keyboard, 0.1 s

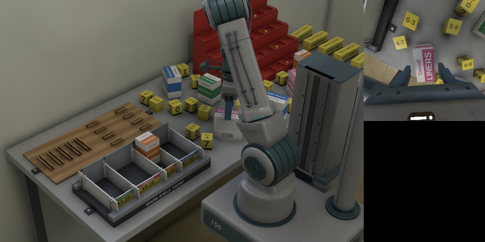R 155 1015 1477, -1 100 0, 18 0 98, 68. Base. Camera 1115, 0 58 81, 100 0 0

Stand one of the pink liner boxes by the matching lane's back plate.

> f5 x3
